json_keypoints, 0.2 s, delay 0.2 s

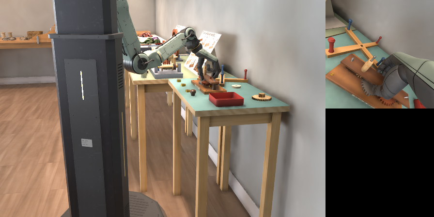R 523 -376 862, 0 0 -100, 41 -91 0, 38, tips 20 27 148, 31 84 150, 8 84 149, -13 49 74. Base. Camera -1243 -601 1216, 92 25 -29, 26 -97 -1
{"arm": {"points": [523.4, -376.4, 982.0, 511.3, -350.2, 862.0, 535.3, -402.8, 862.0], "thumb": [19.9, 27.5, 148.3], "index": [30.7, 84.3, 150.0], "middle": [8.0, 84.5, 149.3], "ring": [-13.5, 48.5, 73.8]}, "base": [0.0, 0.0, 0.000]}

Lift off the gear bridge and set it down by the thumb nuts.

{"arm": {"points": [523.5, -376.6, 986.4, 514.5, -357.2, 866.4, 532.2, -396.3, 866.4], "thumb": [22.7, 56.8, 139.2], "index": [28.9, 66.4, 145.8], "middle": [7.4, 69.7, 144.4], "ring": [-13.5, 49.6, 70.3]}, "base": [-0.1, 0.0, 0.000]}
